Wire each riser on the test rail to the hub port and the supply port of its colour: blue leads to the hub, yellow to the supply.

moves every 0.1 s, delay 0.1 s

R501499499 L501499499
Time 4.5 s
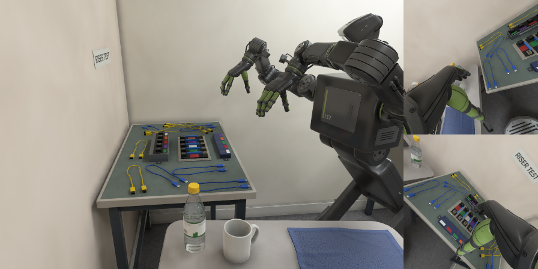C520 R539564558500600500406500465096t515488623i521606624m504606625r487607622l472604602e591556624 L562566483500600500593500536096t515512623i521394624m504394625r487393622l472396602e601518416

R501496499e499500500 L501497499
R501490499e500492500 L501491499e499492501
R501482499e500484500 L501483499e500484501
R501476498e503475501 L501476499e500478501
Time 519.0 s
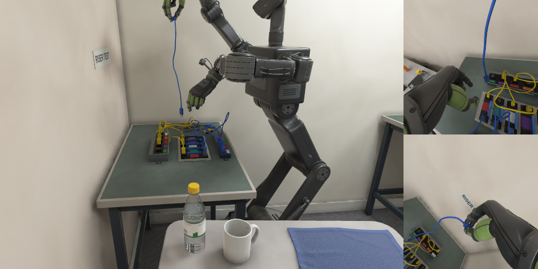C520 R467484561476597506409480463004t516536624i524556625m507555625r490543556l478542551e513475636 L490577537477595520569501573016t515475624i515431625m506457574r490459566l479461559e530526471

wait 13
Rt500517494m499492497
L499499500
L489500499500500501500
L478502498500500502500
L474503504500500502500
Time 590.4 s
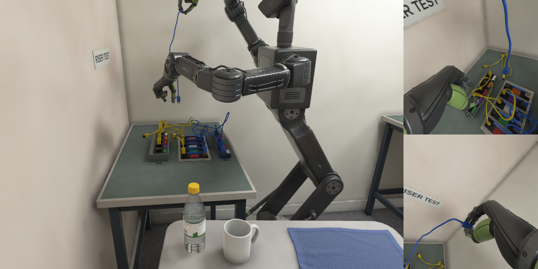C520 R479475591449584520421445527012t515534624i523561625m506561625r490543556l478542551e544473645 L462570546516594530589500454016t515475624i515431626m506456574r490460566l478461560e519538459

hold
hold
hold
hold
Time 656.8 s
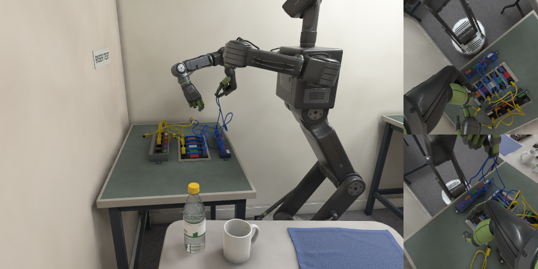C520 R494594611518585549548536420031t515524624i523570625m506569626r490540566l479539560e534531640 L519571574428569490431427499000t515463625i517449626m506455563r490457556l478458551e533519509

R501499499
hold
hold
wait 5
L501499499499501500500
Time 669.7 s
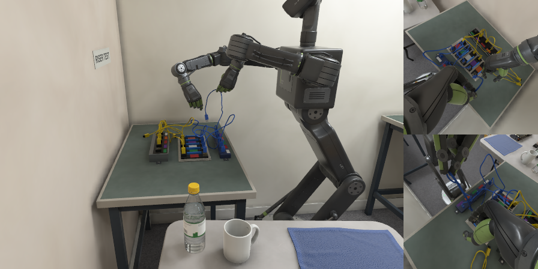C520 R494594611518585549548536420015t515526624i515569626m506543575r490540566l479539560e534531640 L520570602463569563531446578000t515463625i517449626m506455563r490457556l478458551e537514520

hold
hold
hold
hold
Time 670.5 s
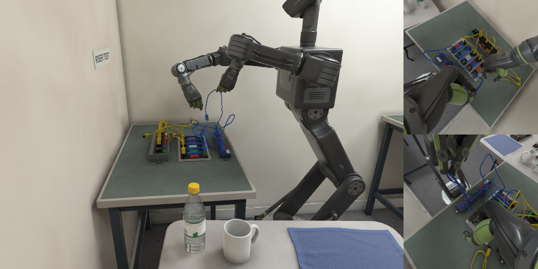C520 R494594611518585549548536420015t515526624i515569626m506543575r490540566l479539560e534531640 L520570602463569563531446578000t515463625i517449626m506455563r490457556l478458551e537514520

hold
hold
hold
hold
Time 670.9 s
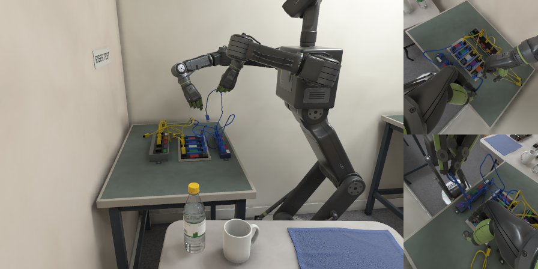C520 R494594611518585549548536420015t515526624i515569626m506543575r490540566l479539560e534531640 L520570602463569563531446578000t515463625i517449626m506455563r490457556l478458551e537514520

hold
hold
hold
hold
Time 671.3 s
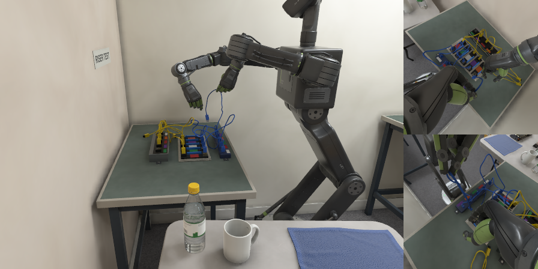C520 R494594611518585549548536420015t515526624i515569626m506543575r490540566l479539560e534531640 L520570602463569563531446578000t515463625i517449626m506455563r490457556l478458551e537514520

hold
hold
hold
hold
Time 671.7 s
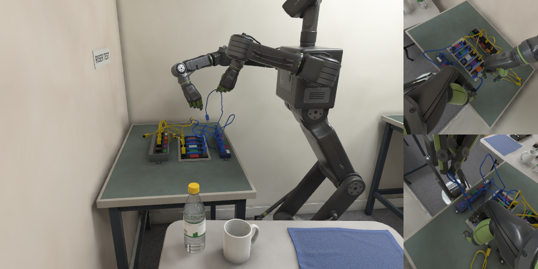C520 R494594611518585549548536420015t515526624i515569626m506543575r490540566l479539560e534531640 L520570602463569563531446578000t515463625i517449626m506455563r490457556l478458551e537514520

hold
hold
hold
hold
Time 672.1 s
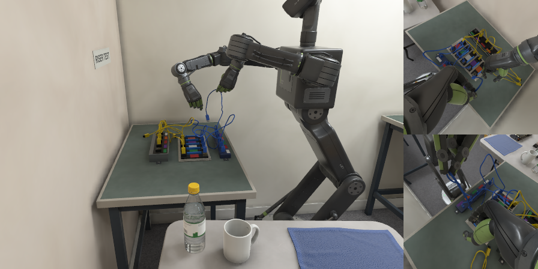C520 R494594611518585549548536420015t515526624i515569626m506543575r490540566l479539560e534531640 L520570602463569563531446578000t515463625i517449626m506455563r490457556l478458551e537514520

hold
hold
hold
hold
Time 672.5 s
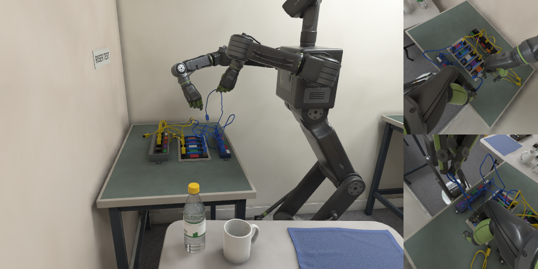C520 R494594611518585549548536420015t515526624i515569626m506543575r490540566l479539560e534531640 L520570602463569563531446578000t515463625i517449626m506455563r490457556l478458551e537514520

R501501498494503499500
R500504497488507497500
R499509497481512495500
R499513497476515493500
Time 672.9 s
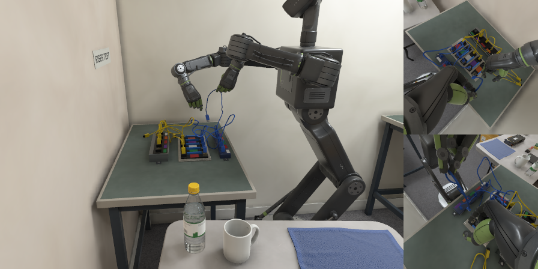C520 R494596609524590538544525414015t515526624i515569626m506543575r490540566l479539560e535536643 L520570602463569563531446578000t515463625i517449626m506455563r490457556l478458551e537514520

R500515497473516493500
R500515496473516493500
R500512497479513494500
R501508498486509496500e503515500
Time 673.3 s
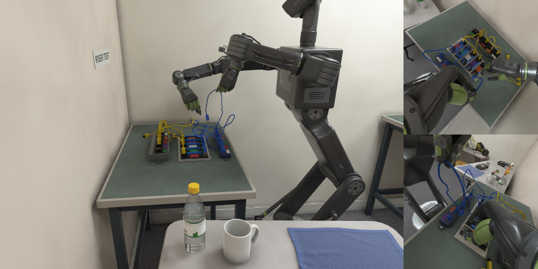C520 R494604606537593494522485404015t515526624i515569626m506543575r490540566l479539560e538548647 L520570602463569563531446578000t515463625i517449626m506455563r490457556l478458551e537514520

R502503497493505498500
R502501498497502499500
hold
hold
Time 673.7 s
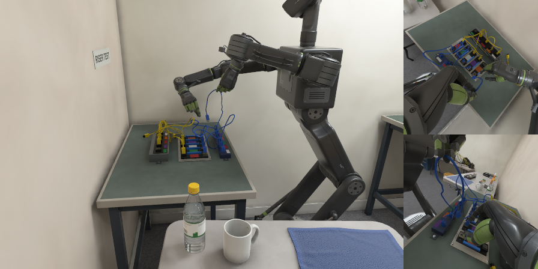C520 R494605606540590483516475405015t515526624i515569626m506543575r490540566l479539560e539550647 L520570602463569563531446578000t515463625i517449626m506455563r490457556l478458551e537514520

hold
hold
R508496489
R515495481
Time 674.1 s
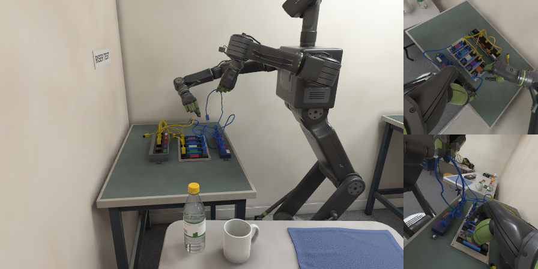C520 R494605605540590483516475404015t515526624i515569626m506543575r490540566l479539560e539550648 L520570602463569563531446578000t515463625i517449626m506455563r490457556l478458551e537514520

R520496486501500501500
R523498494
R520499499500501500500
R514499500
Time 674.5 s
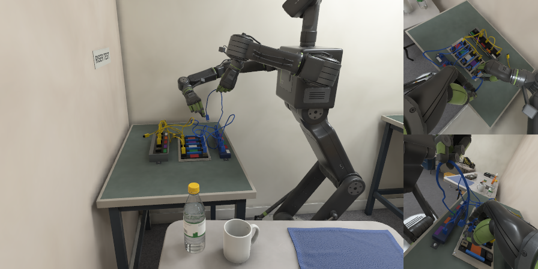C520 R503605600539591484516476404015t515526624i515569626m506543575r490540566l479539560e545549656 L520570602463569563531446578000t515463625i517449626m506455563r490457556l478458551e537514520

R508499500
hold
hold
Rt500505500i500494500
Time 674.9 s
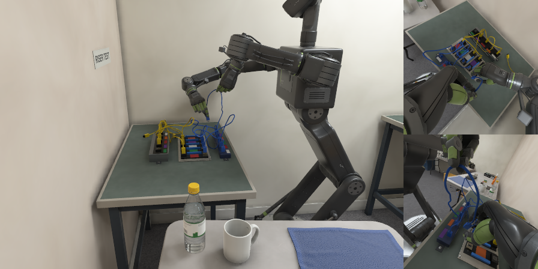C520 R505605601539591483515475404015t515526624i515569626m506543575r490540566l479539560e546549658 L520570602463569563531446578000t515463625i517449626m506455563r490457556l478458551e537514520

hold
Rt500505500i500493500
Rt500504500i500493500
Rt500504500i501493500
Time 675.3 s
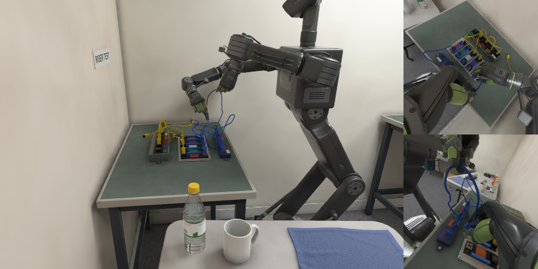C520 R505605601539590483515475404007t515531624i515562626m506543575r490540566l479539560e546549658 L520570602463569563531446578000t515463625i517449626m506455563r490457556l478458551e537514520

Rt500504500i501493500
Rt500504500i501493499
Rt500505500i501494499
Rt500504499i501495498m500500499l500500499
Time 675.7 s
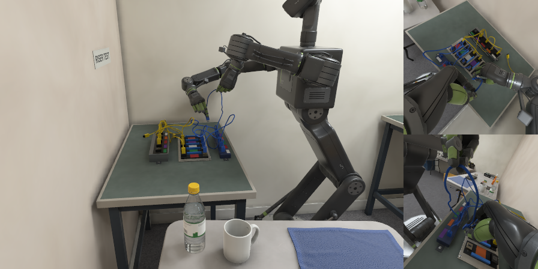C520 R505605601539590483515475404000t515534625i516555626m506543575r490540566l479539560e546549658 L520570602463569563531446578000t515463625i517449626m506455563r490457556l478458551e537514520

Rt501508497i502491497m500500497r500501498l500500498
Rt501512495i502487495r500500497l501500497
Rm500500497r500500497
Rt501512496m500500497r500500497l501501497
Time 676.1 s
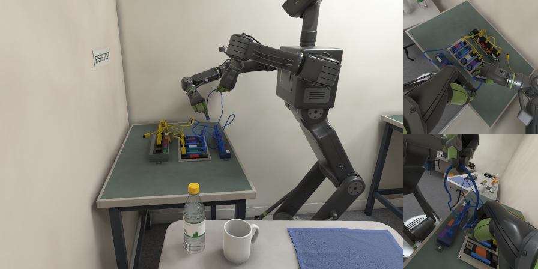C520 R505605601539590483515475404000t515535624i517554626m506543572r490540564l479539557e546549658 L520570602463569563531446578000t515463625i517449626m506455563r490457556l478458551e537514520

Rm500500497r500500497
Rt502512497m500500497r500500497l501500498
Rm500500497r500500497l500500498
Lt501491497i501506498m500501502r500501502l500501501
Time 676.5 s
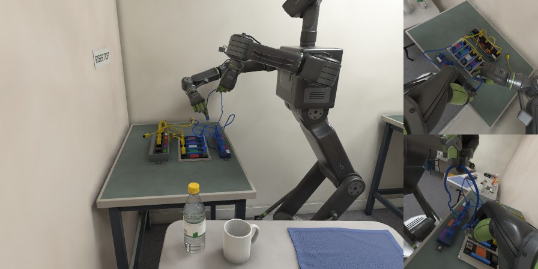C520 R505605601539590483515475404000t515535624i517554626m506544568r490540561l479540555e546549658 L520570602463569563531446578000t515463625i517449626m506455563r490457556l478458551e537514520

Rm500500497r500501497l500500498 Lt500503499i499493500m500501506r500501504l501501503
Lt500511499i498484500m500503508r500503507l501502507
Rm500500497l500501498 Lt500512499i498483499m500501508r500502507l500501504
Li498485499r500501505
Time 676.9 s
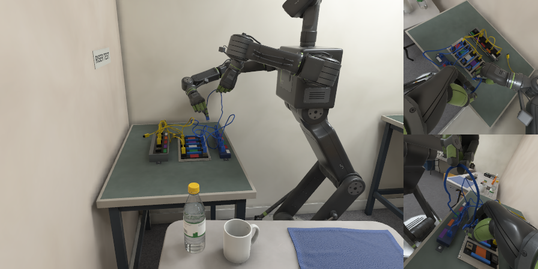C520 R505605601539590483515475404000t515535624i517554626m506544565r490541557l479540552e546549658 L520570602463569563531446578006t515469624i516438626m506458570r490460562l479460556e537514520

Rm500501498r500501499 Li499495500m500499503l500500502
Lt500501500i500500501r500500502
L502498498i500502500
Rt503512496r499501499l500501500 L503495493i500502500l501500501
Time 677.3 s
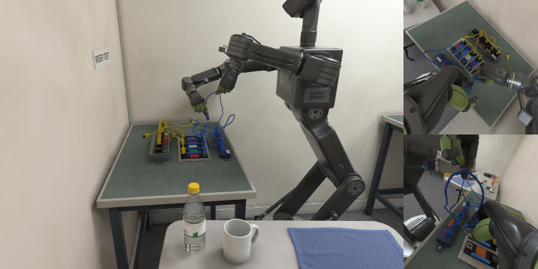C520 R505605601539590483515475404000t515535624i517554626m506545563r490542557l478541551e546549658 L520570602463569563531446578017t515475624i515430626m506457574r490460566l478460558e537514520

L505490486
L508485478l500500501
L510482474
L509484477
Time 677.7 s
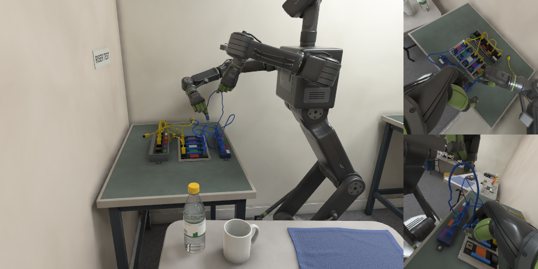C520 R505605601539590483515475404000t516535624i517554626m506545562r490542556l478542551e546549658 L522566596463569563531445578017t515475624i515430626m506457574r490460566l479460559e536510512

L507488484i500502499
L504494491
L502497496
hold
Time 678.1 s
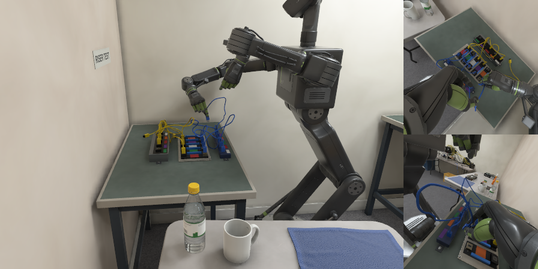C520 R505605601539591483515475404000t516535624i517554626m506545562r490542556l478542551e546549658 L524562590463569563531445578016t515475624i515432625m506457574r490460566l478460559e536509508

hold
hold
hold
R501498499
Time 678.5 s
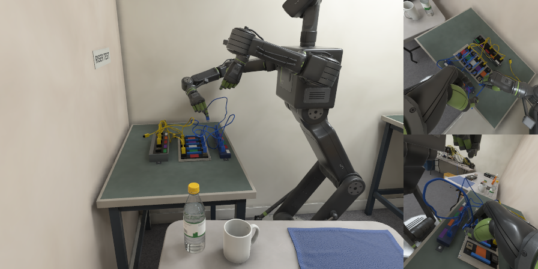C520 R505605601539590483515475404000t516535624i517554626m506545562r490542556l478542551e546549658 L524562590463569563531445578016t515475624i515432625m506457574r490460566l478460559e536509508

hold
hold
hold
R498500498501501501500
R494502498503502502500
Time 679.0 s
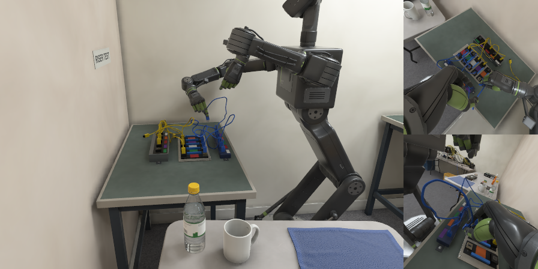C520 R505605601539591483515476404000t516535624i517554626m506545562r490542556l478542551e546549658 L524562590463569563531445578016t515475624i515432625m506457574r490460566l478460559e536509508

R490506497504503504500e496497495
R489509495505505505500e496496496 Le501497500
R489512494506506506500
R490515494507506507500
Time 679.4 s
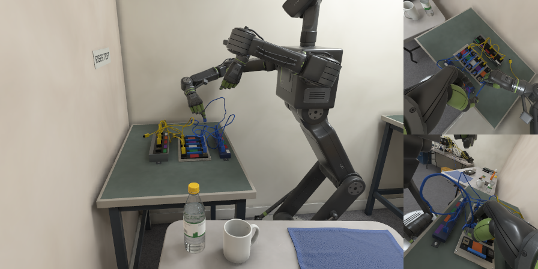C520 R500608600533594487511482402000t516535624i517554626m506545562r490542556l478542551e544548656 L524562590463569563531445578016t515475624i515432625m506457574r490460566l478460559e536508508

R493516493506506507500
R496516493505506506500
R499513494504504505500
R501509496503503503500
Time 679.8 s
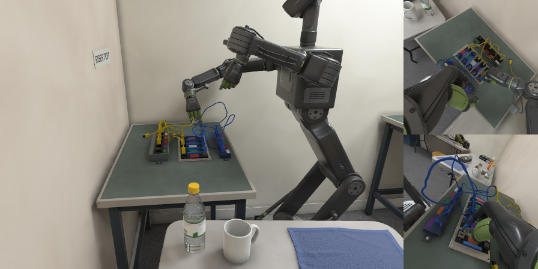C520 R496616597523597493504491400000t516535624i517554626m506545562r490542556l478542551e545549656 L524562590463569563531445578016t515475624i515432625m506457574r490460566l478460559e536508509

R501504498502502502500
R501501499
hold
hold
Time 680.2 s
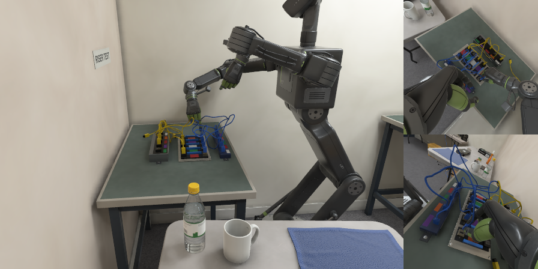C520 R496618597520598494502494400000t516535624i517554626m506545562r490542556l478542551e545549657 L524562590463569563531445578016t515475624i515432625m506457574r490460566l478460559e536508509

hold
hold
hold
R501505499499494500500
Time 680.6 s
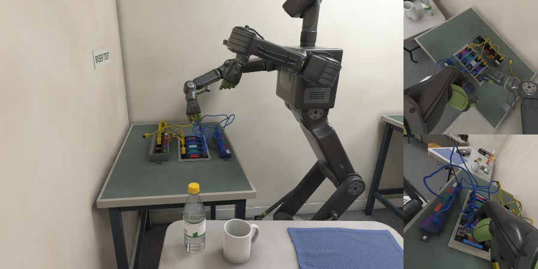C520 R496618597520598494502494400000t516535624i517554626m506545562r490542556l478542551e545549657 L524562590463569563531445578016t515475624i515432625m506457574r490460566l478460559e536508509

R500511500498490500500
R500511499499492500500
R501506499
hold
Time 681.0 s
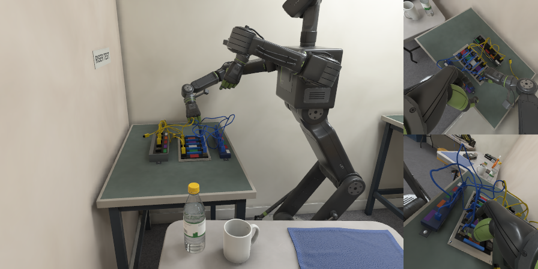C520 R496622597521598495513492401000t516535624i517554626m506545562r490542556l478542551e543553653 L524562590463569563531445578016t515475624i515432625m506457574r490460566l478460559e536508509

R502500500
hold
hold
hold
R501499499500502500500
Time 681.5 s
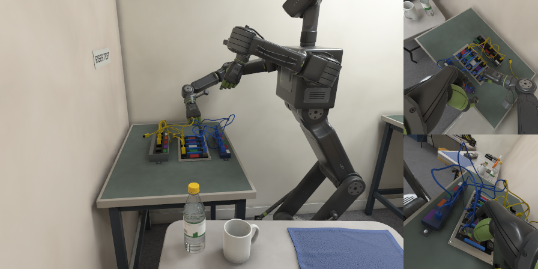C520 R496623597521598495513492401000t516535624i517554626m506545562r490542556l478542551e543553653 L524562590463569563531445578016t515475624i515432625m506457574r490460566l478460559e536508509

R501500500501504500500
R501502500
R502503499
R502503499
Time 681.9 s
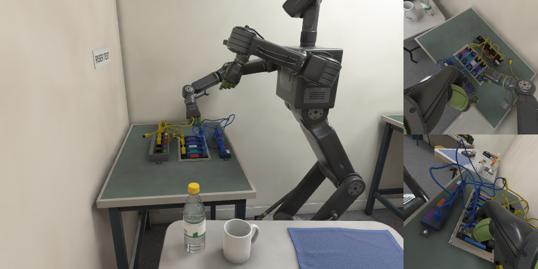C520 R496624597521598495509493401000t516535624i517554626m506545562r490542556l478542551e544553654 L524562590463569563531445578016t515475624i515432625m506457574r490460566l478460559e536508509

R501502499
hold
R501501500
hold
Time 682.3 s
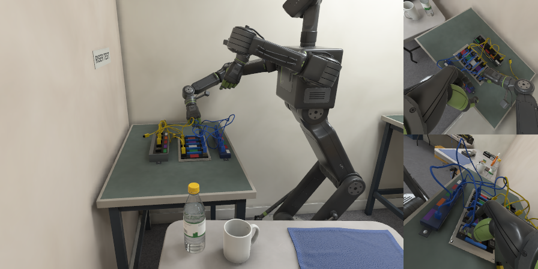C520 R496624597521598495509493401000t516535624i517554626m506545562r490542556l478542551e544554653 L524562590463569563531445578016t515475624i515432625m506457574r490460566l478460559e536508509

Rt501512496r500501500
hold
hold
R502500499500498500500
R502500499500497500500
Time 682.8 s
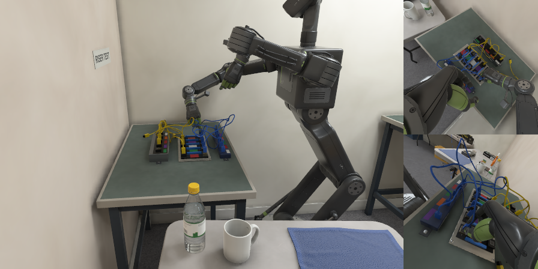C520 R496624597521598495510493401000t516535624i517554626m506545562r490543556l478542551e544554653 L524562590463569563531445578016t515475624i515432625m506457574r490460566l478460559e536508509

R501501499500502500500e501498501
R501502500500507500500e504498506
R502502501500504500500
R502503500500498500500
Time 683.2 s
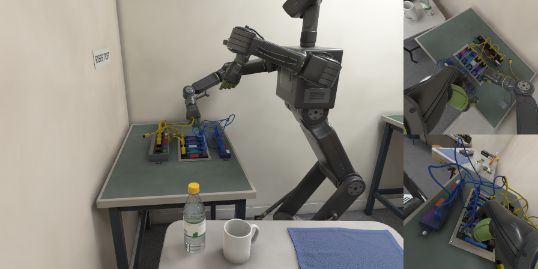C520 R496624597521598494506492400000t516536624i517554626m506545562r490543556l478542551e544553654 L524562590463569563531445578016t515475624i515432625m506457574r490460566l478460559e536508509

hold
hold
hold
hold
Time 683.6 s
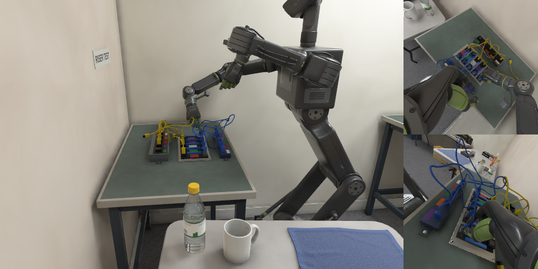C520 R496625597521598494508492401000t516536624i517554626m506545562r490543556l478542551e544553653 L524562590463569563531445578016t515475624i515432625m506457574r490460566l478460559e536508508

Rt500515495i502485494m500500501
Rt502523491i504476489
R502503500t503527488i506472486
R502504500t503527488
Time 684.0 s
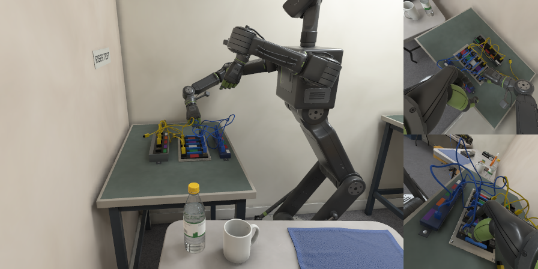C520 R496625597521598494508492401000t516536624i516554626m507545563r490543556l478542551e544553653 L524562590463569563531445578016t515475624i515432625m506457574r490460566l478460559e536508509

R502505500t503527488
R502505500m500500499
R502505500
hold
hold
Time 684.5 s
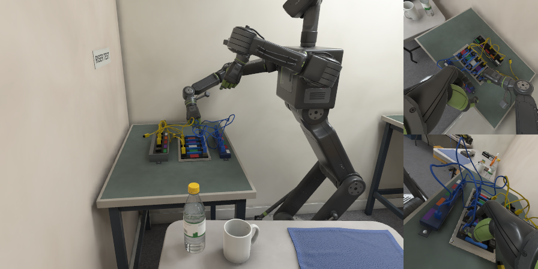C520 R496625597521598494508492401000t516537624i516554626m507545563r490543556l478542551e544554653 L524562590463569563531445578016t515475624i515432625m506457574r490460566l478460559e536508509

Rt504531485i507467482
R503505500t504535482i508463478
R503506500t504535481i508463477
R504507501i508462477
R503507500
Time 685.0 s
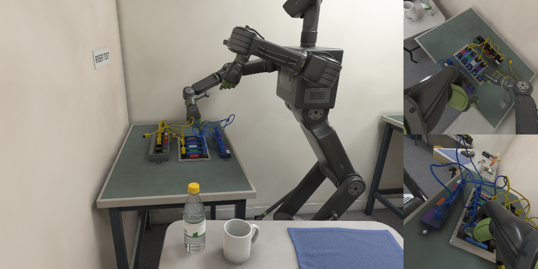C520 R496626597521598494508492401000t515537623i516554626m507545563r490543556l478542551e544554653 L524562590463569563531445578016t515475624i515432625m506457574r490460566l478460559e536508509

R503507500
R503506500501499500500
hold
hold
